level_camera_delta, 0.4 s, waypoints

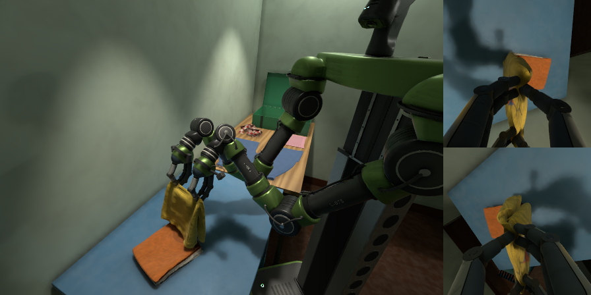R -157 493 654, -17 97 -16, 70 23 67, 0, tips 0 -12 143, 12 3 147, -12 2 145. L -68 493 570, -16 97 -17, -67 -24 -71, 0, tips 0 12 144, 12 -3 146, -12 -3 146. Base. Camera 742, 1 46 89, 100 -2 0

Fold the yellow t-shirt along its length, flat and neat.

R481521480504503495500t500524487i500478487m500481489 L482521480505500496500t500474485i500521488m500520489 B500500500
